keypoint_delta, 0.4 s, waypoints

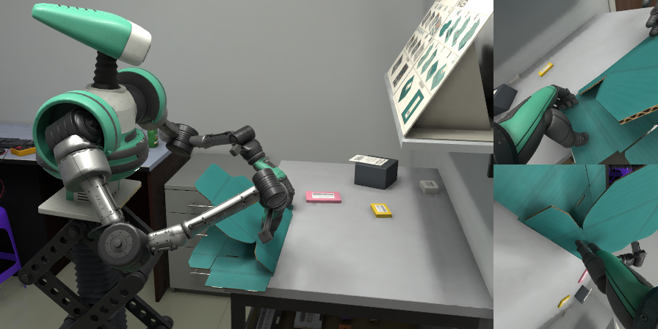R 124 556 1247, 76 50 42, -63 41 66, 31, tips 55 104 75, 16 146 93, 3 154 102, -17 145 97, -39 120 89. L 72 618 1545, -2 99 -12, -93 3 35, 62, tips 14 -8 125, 21 -85 125, 4 -86 125, -12 -86 121, -28 -88 109. Base. Camera 636, 0 30 95, 100 1 0

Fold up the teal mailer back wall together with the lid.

R473521515514478470533486466t500500500i517497504m502499500r500500500l499502497 L501512501503499498495499501t503499500i500500500m500498501r500500500l500500500 B500500500
